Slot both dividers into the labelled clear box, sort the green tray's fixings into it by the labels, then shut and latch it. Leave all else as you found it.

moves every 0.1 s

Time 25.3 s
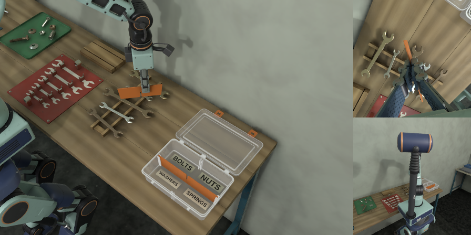C552 R476726460500600500516500401001e407606440

R527500451499484500500
R527500451499484500500
R527500451500484500500e516508475
R527500450500484499500e516509474
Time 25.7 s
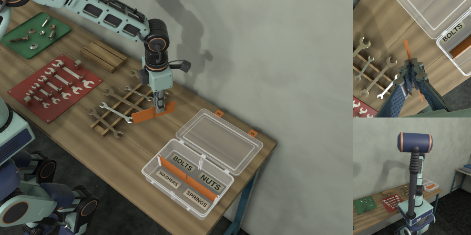C552 R486726441499600500537500407001e414609430

R527500450500484499500e516510475
R527500451500484499500
R528501451499484500500
R527501451499484500500
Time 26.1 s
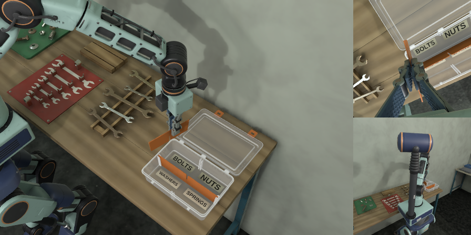C552 R500726417499600500560500420001e422614419

R527502451500484499500
R525503453500485499500
R523505457500487499500
R516512472499491499500
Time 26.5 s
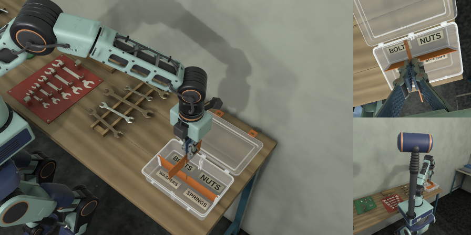C552 R510728398500600500575500434001e429623409

R507517487499495500500
R502513497
hold
hold
